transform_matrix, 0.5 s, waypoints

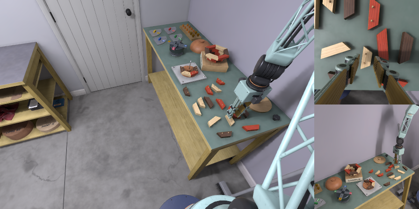R 592 -191 76, 1 1 -100, 27 -96 0, 40. Base. Camera 56 216 795, 62 6 -79, 9 -100 0
matrix: 0.962 0.274 0.010 0.592 0.274 -0.962 0.008 -0.191 0.012 -0.005 -1.000 0.076; gripper: 0.040
base: 0.000 0.000 0.000

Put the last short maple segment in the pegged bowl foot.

matrix: 0.965 0.263 -0.003 0.589 0.263 -0.965 -0.002 -0.193 -0.004 0.001 -1.000 0.032
